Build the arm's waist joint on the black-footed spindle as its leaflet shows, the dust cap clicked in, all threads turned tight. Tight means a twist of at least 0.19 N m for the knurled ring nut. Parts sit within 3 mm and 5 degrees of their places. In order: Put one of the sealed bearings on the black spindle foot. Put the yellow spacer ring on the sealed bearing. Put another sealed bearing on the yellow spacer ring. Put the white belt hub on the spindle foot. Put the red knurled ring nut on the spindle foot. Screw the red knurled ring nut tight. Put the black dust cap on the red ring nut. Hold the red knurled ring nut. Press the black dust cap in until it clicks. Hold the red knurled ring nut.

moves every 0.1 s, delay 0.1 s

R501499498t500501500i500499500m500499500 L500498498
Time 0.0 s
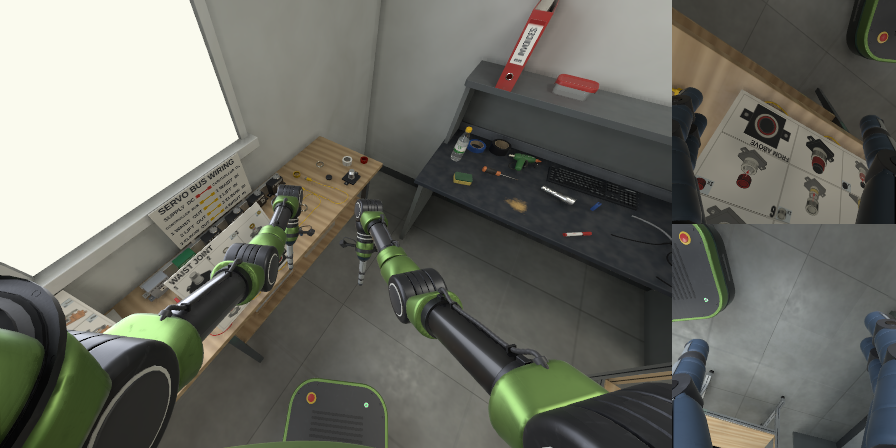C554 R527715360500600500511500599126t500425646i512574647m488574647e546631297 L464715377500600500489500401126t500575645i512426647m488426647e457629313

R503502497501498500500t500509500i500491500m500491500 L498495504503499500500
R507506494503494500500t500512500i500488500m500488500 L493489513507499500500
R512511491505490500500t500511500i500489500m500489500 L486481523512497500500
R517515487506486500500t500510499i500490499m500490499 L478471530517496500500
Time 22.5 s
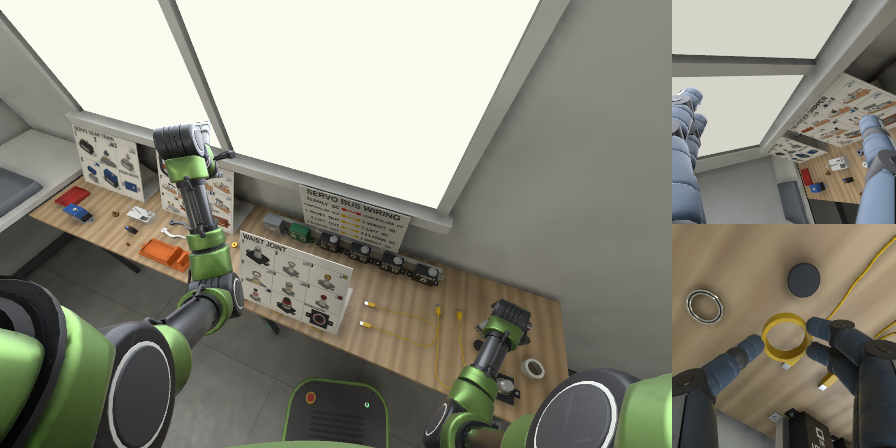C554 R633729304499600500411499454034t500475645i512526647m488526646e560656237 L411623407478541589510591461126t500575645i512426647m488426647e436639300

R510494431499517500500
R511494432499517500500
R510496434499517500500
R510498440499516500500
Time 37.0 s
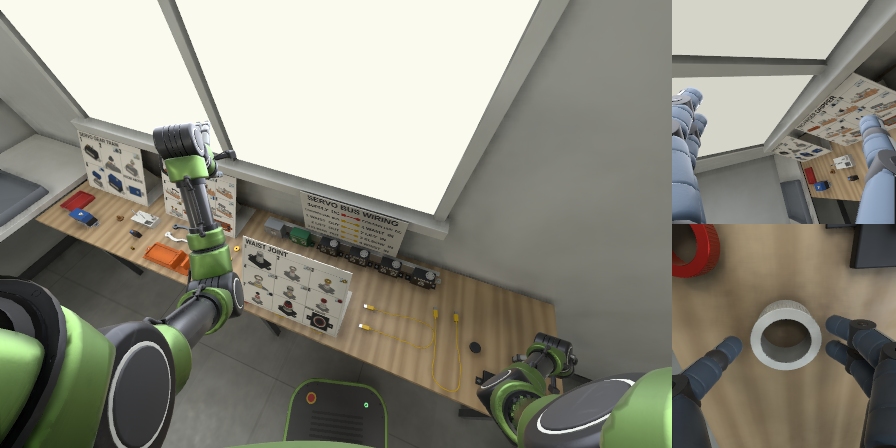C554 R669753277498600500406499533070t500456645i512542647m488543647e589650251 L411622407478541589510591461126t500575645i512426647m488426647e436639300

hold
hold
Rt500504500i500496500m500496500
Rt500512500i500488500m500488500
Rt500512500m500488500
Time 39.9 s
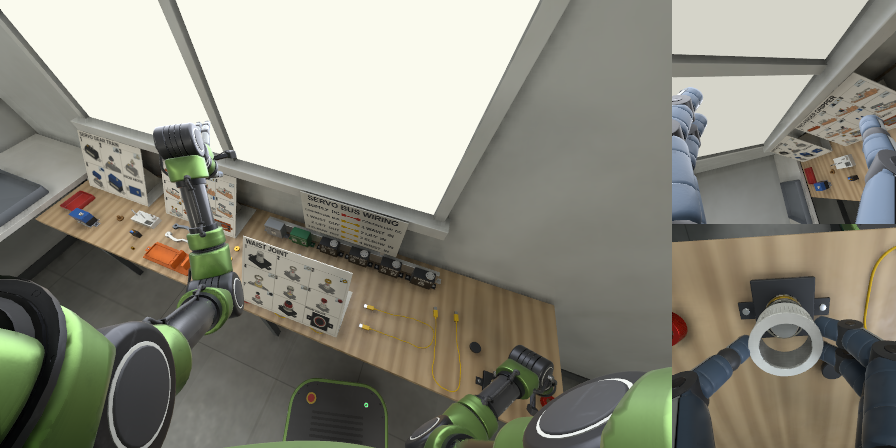C554 R639736265499600500406499534048t500467645i512532647m488532647e551655231 L411622407478541589510591461126t500575645i512426647m488426647e436639300

R500500499
hold
R500501499
R500503499
R500506499
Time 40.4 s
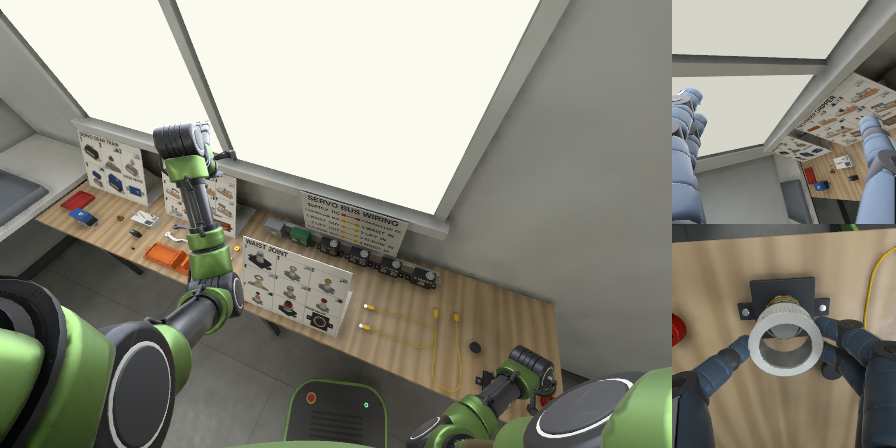C554 R639737265498600500406499534048t500467645i512532647m488532647e551655231 L411622407478541589510591461126t500575645i512426647m488426647e437639300

R500508499
R500511499
R500514499
R500515499
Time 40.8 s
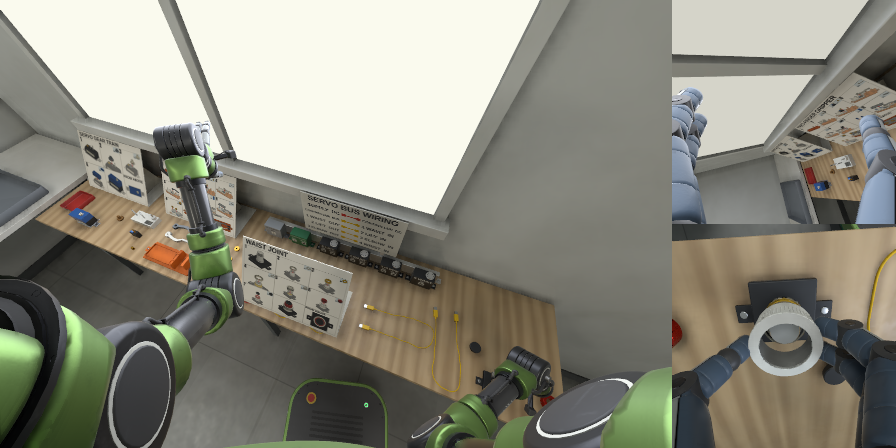C554 R639740265498600500406499534048t500467645i512532647m488532647e552656232 L411622407478541589510591461126t500575645i512426647m488426647e436639300

R500515499
R500515499
R500515499
R500515499
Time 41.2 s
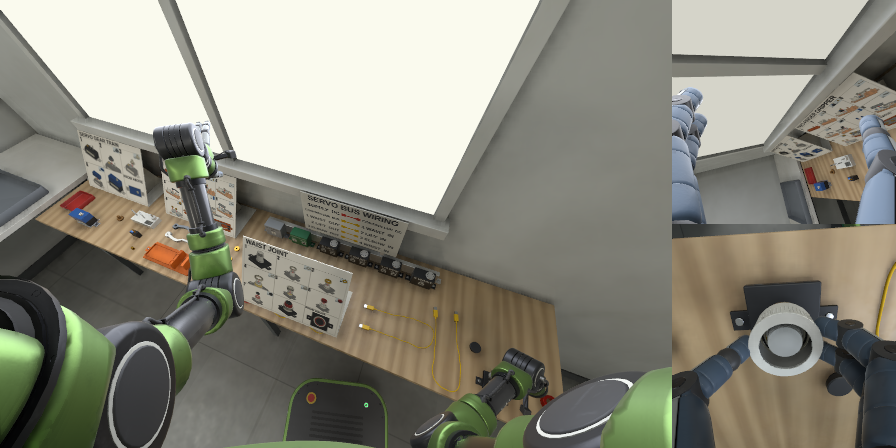C554 R639745265498600500406499534048t500467645i512532647m488532647e553656233 L411622407478541589510591461126t500575645i512426647m488426647e436639300

R500513499
R500510499
hold
hold
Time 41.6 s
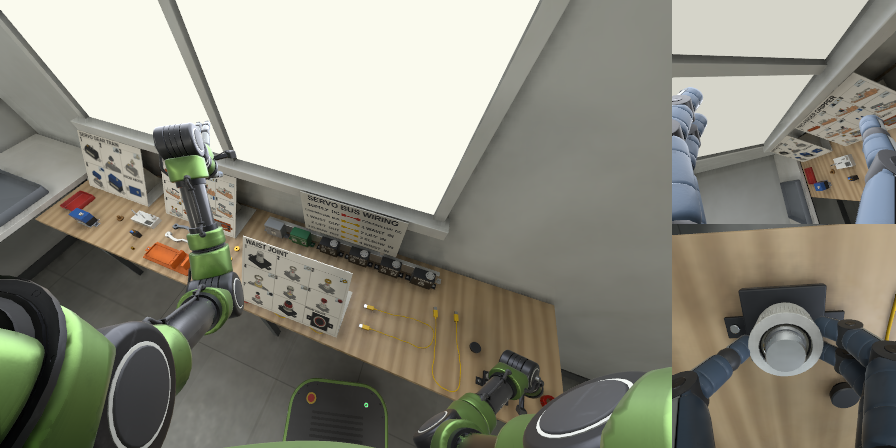C554 R639750265498600500406499534048t500468645i512532647m488532647e555656234 L411622407478541589510591461126t500575645i512426647m488426647e436639300

hold
Rt500512498i500489498m500490498
Rt500504499i500496499m500496499
R500499499t500499500i500501500m500501500
R500497499t500498500i500502500m500502500
R500487499t500497500i500503500m500503500
R502475499500501500500t500496500i500504500m500504500
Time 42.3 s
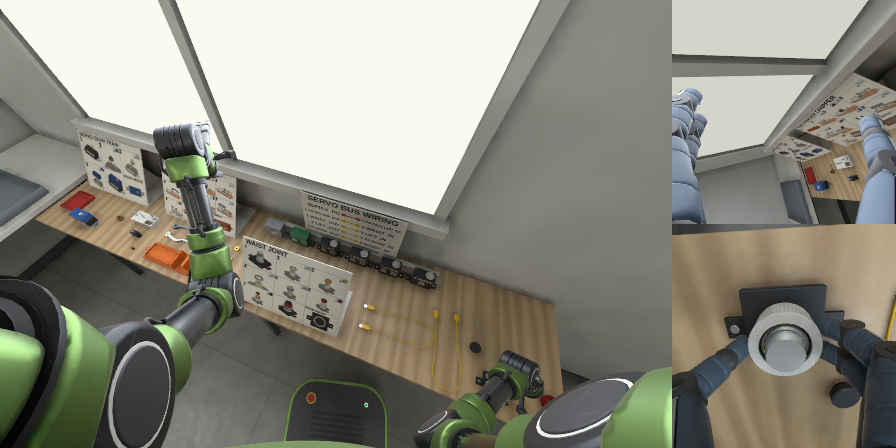C554 R639749265498600500406499534052t500465645i512534647m488534647e555656233 L411622407478541589510591461126t500575645i512426647m488426647e436639300

R511464496t500493500i500507500m500507500
R524462492
R541474487500501500500i500504500m500504500
R555490484
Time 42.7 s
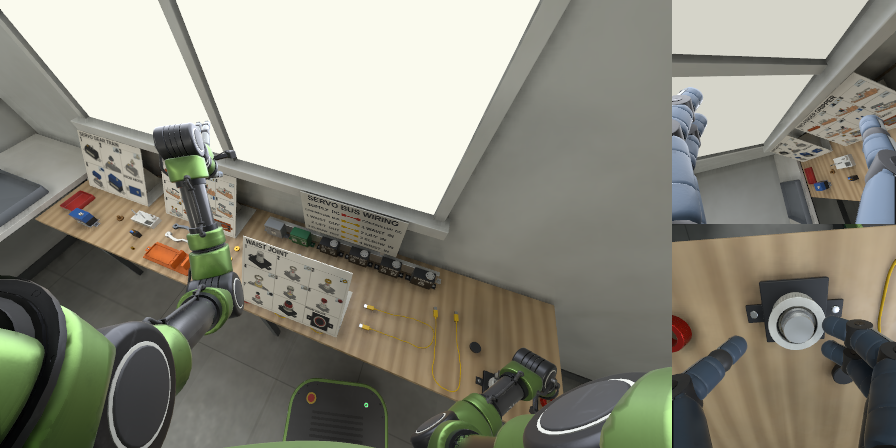C554 R644738264499600500406499535064t500459645i512540647m488540647e554656233 L411622407478541589510591461126t500575645i512426647m488426647e437639300

R563502481500501500500
R566507480
R562511481
R554516483500501499500
